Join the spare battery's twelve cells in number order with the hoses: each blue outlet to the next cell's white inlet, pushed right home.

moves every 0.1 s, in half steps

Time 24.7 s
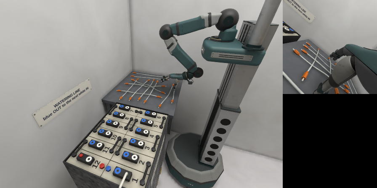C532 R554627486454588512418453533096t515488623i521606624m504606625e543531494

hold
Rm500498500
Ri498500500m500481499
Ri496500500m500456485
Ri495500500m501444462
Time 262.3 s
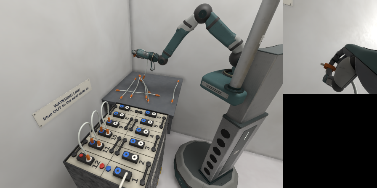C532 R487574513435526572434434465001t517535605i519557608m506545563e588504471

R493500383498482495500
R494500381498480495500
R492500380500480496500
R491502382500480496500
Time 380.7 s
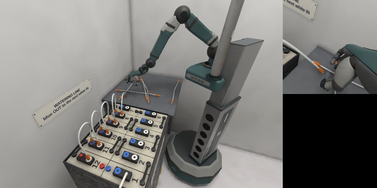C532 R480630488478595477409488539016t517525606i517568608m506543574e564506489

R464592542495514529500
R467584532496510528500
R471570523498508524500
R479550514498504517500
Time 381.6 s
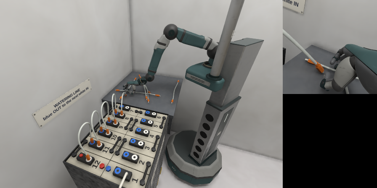C532 R471649494457587476416471546016t517525606i517568608m506543574e550530493

R499504490495502509500
R495510479493502517500
R491516475494500515500
R487514477496498507500
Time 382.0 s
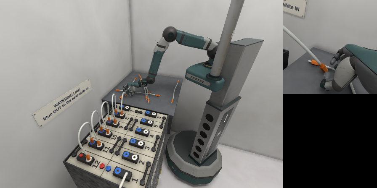C532 R469650491451583474419466547016t517525606i517568608m506543574e549535492

R486510483
R492508489499498502500
R496504495
hold
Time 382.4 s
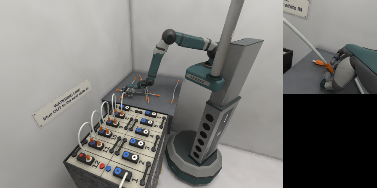C532 R467652488450582472419466547016t517525606i517568608m506543574e548537490

hold
R500500500
hold
R495504502
R491508504
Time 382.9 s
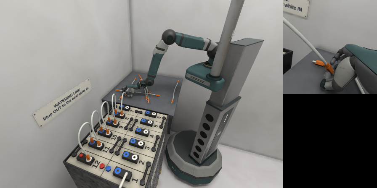C532 R467653488450582472419466547016t517525606i517568608m506543574e548538490

R494508503
hold
hold
hold
Rt500505500i500495500
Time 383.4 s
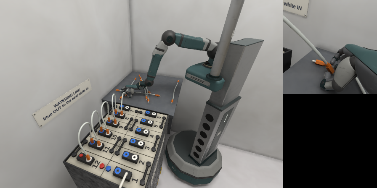C532 R466653489450582473419466547015t517525606i517568608m506543574e547539491

hold
Ri501495500
Ri501495500
Ri501495500
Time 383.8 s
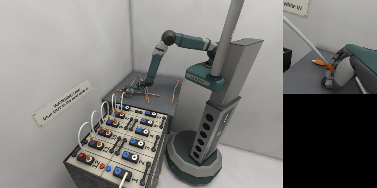C532 R466653489450582473419466547007t517530606i518562608m506543574e547539491

Rt500497500i500495500
Rt500496500i500495500
Ri500495500
Ri501495500
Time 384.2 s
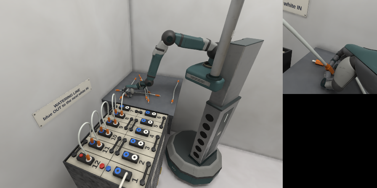C532 R466653489450582473419466547008t517527606i518556608m506543574e547539491

Ri501495499
Rt500502500i500498499
Rt501513495i502490493m500500498
Rt503523489i504482486m500500497
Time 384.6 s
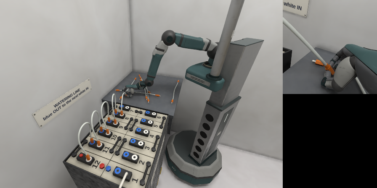C532 R466653489450582473419466547003t517531605i519554608m506543573e547539491

Rt503526486i505478481m500500497
R500498500t503522488i506477481m500500497
R500492500t503523486i506474479m500500497
R500488500m500500497
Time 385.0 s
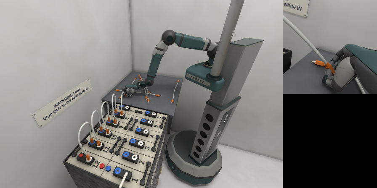C532 R466653489450582472419466547000t518534605i519555609m506543570e547539491

R500484500i506474479m500500497
R500486500
Ri507474477m500500497
hold
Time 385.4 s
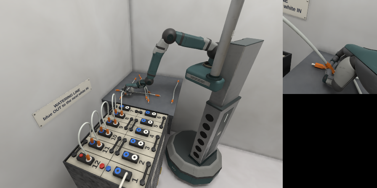C532 R466650488450582472419466547000t518535606i518556609m507543566e548536490

Ri507473477m500500497
hold
R500488500497502501500
R501470498492504502500m500501499
R500446491484506505500
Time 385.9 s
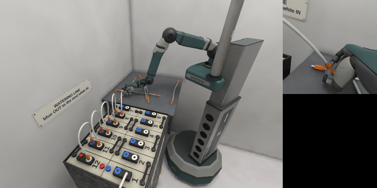C532 R466648488449581471419466549000t518535606i518556609m507544564e549534490

R499428477476508507500
R498424458470508509500
R496428441467504510500
R492442427466502509500
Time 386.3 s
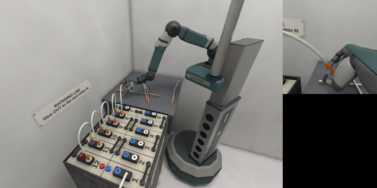C532 R465633480443571459424472558000t518535606i518556609m507544563e552524487

R490456417467500507500
R492472409465498506500
R492484407465496506500
R492502407465496506500
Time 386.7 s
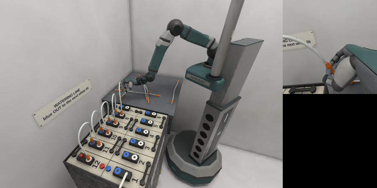C532 R463626462440556443424484563000t518535606i518556609m507544563e553523479

R491520408466496504500t502521486i507473475m500501499
R493536421469496503500
R495544443474498502500
R498544465479500500500
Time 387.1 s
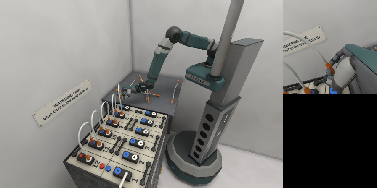C532 R461631446440540431423496564001t517535606i519556609m506545563e550533471

R500534484486500501500
R501522494493500501500
R500510500497500501500
hold
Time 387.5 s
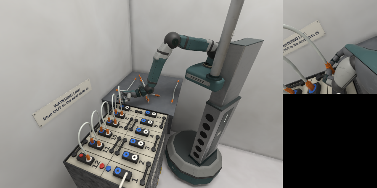C532 R461636443440535429424500565001t517535606i519556609m506545563e549539469

hold
hold
R503506499498500499500
R506512497
R509514496498500499500
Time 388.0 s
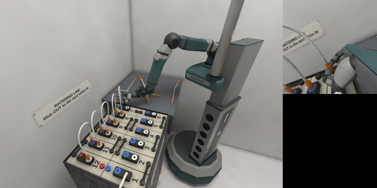C532 R462637443440535428424501565001t517535606i519556609m506545563e548540469

R506512497498500499500
R504510497
R503510499
R500508500
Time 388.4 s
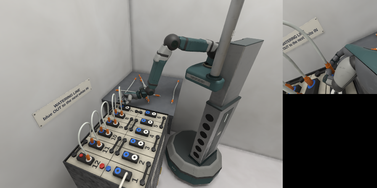C532 R463640442440534428424502565001t517535606i519556609m506545563e548542469

R500508500
R499506502
R500508500t502521487
hold
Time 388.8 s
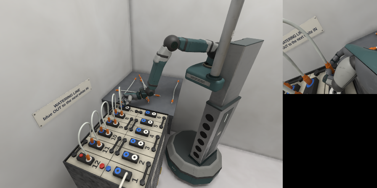C532 R463641442440534428424502565001t518535606i519556609m506545563e548543469

hold
hold
R502508501
R502512501
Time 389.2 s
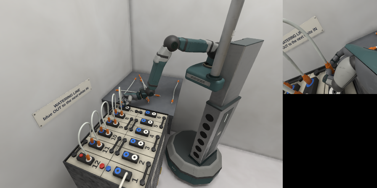C532 R463641442440534428424502565001t518535606i519555609m506545563e548543468

R502516501
R503518499
R501518498
R503518499
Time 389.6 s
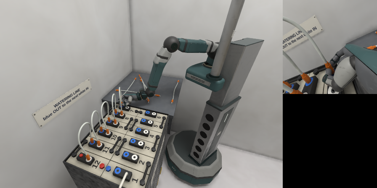C532 R463643442440534428424501565001t518535605i519555609m506545563e547545468

R503512499
R500506500t501520488i507473474
R500504500
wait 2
R500500500
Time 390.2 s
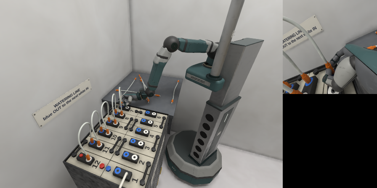C532 R463643442440534428424502565001t518534605i519555609m506545563e547545468

hold
hold
hold
R500500500
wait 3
Rt501515493i505479483
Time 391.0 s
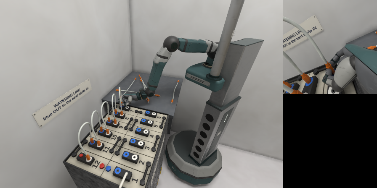C532 R463642442440535428424502565001t517534606i519555609m506545563e547544468

Rt500504498i501492496
Rt500499500i500501500
Rt500497500i500503500
Rt500494500i500505499m500500501
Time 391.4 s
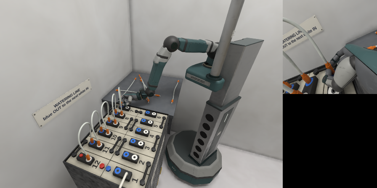C532 R463642442440535428424502565004t518533606i518558610m506545563e548544468

Rt499488500i499513498m500499505
Rt499490500i498513497m500499506
Rt500498501i499507499m500500506
R500498500t500502500i499500500m500500506
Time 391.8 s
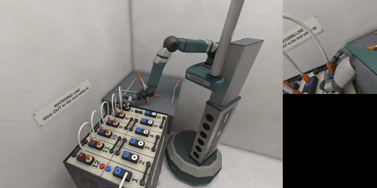C532 R463642442440535428424502565020t517522606i517571607m506544568e547544468

R502490501506498497500i500497501m500499505
R502482501511498492500m500499504
R501476503513496493500t500501500i500499500
R501478503512496495500
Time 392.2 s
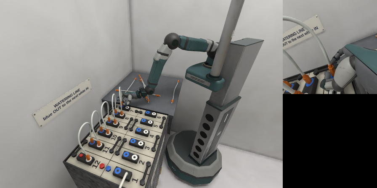C532 R463640443442541429423501564016t517525606i517568608m506543573e549539469

R502486501506498497500
hold
hold
hold
R500498504t501504500i501495500
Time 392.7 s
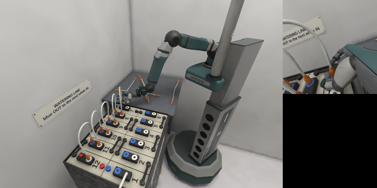C532 R463638443443544430422500563015t517526606i517568608m506543574e549537469

R500496509500502500500
Ri501495500
Rt500502500i500495500
Rt500502500i500495500
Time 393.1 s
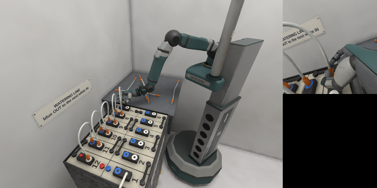C532 R463638444443544430423500563008t518530606i518562608m506543574e549536470

Rt500502500i501495500
Rt500503500i501495500
Rt500503500i501495500
Rt500504500i500495500
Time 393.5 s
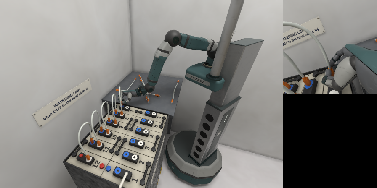C532 R463638444443544430423500563002t518533606i519556608m507543574e549536470

Rt500504500i499500500
Rt501504498i501495497
Rt502515491i504485490m500500498
Rt503523484i505477482m500500497
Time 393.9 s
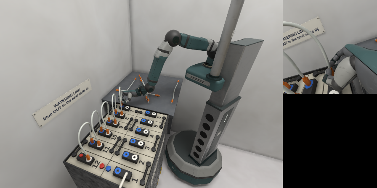C532 R463638444443544430423500563000t518535606i519555608m507543573e549536470

Rt503525482i506476480m500500497
Ri506476481m500500497
Rm500500497
Rt503525483m500500497
R498498492500498500500i506475480m500500497
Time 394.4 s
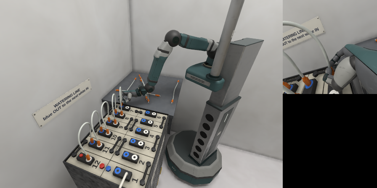C532 R463638444443544430423500563000t518537606i519554608m507544568e549536470

R495498484
R496500486t503525482m500500497
hold
R501504498
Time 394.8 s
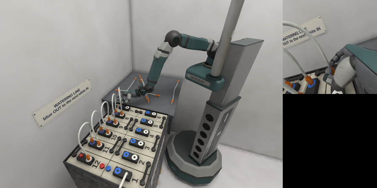C532 R462638442444544430422500563000t518537605i519554608m507544565e549537469

R501510498m500501498
R504516497
R504524497
R505528496501500498500
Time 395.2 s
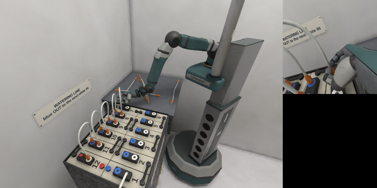C532 R462638441444543430422500562000t518537605i519554607m507545563e549538468

R506534497
R506536497
R504532497
R506530497499500497500t502524485i505476483
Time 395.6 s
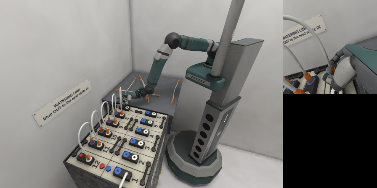C532 R462640441444543430422499562000t519538604i519554606m507545563e549540468

hold
hold
R503514499
R500502500
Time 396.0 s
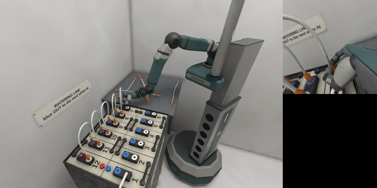C532 R462640441444544430422500562000t519537604i519554606m507545563e549539468

R500500500
Rt503524484
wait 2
Rt502521486i505478484
Rt500510495i501492494m500499504
Rt499493500i499509500m500500506
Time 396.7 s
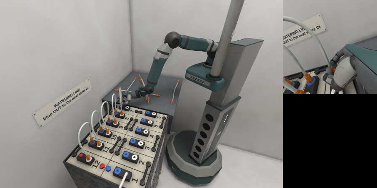C532 R462640441444544429422500562000t519537604i519554607m507544564e549538468

Rt498488503i498516501m499499510
Rt499485503i498517501
Rt499490502i499511501
Rt500496500i500503500m500500502
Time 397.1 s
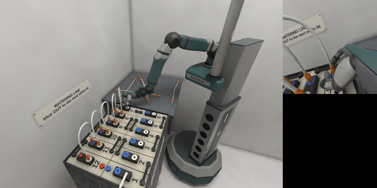C532 R463640441444544429422500562019t517524607i517571607m506543573e549539468

Ri500499500m500500502
R507496508503500499500
R519484524508500498500m500501502
R534474546515502494500m500501500
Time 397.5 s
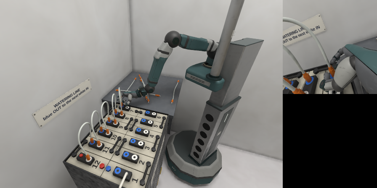C532 R464639443444546431422499562019t517523606i517570607m506543575e549536469

R549466565521502491500
R558464577522502489500m500500499
R563464582525502488500
R563468582524502486500
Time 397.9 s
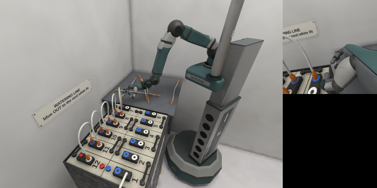C532 R475632458447560440423495563019t517523606i517570607m506544574e554521476

R563470584524502486500
R562472586524504486500
R562472586522504485500
R562474586520504484500
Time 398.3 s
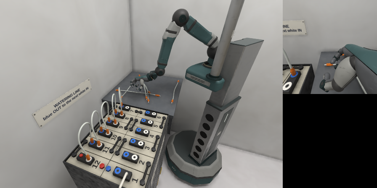C532 R488627476452573452424493564019t517523606i517570607m506544574e562508485

R562474586520504484500
R562476586521504482500
R561476588519504481500
R561476588518504480500
